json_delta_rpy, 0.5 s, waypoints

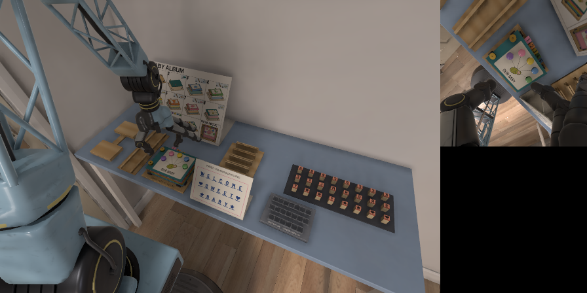R 498 126 955, -1 -1 -100, 68 -74 0, 70, tips 0 -48 175, 30 125 157, 0 46 176, -30 125 157. Base. Camera 51 -281 1540, 63 26 -73, 34 -94 -4

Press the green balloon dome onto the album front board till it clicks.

{"done": true}
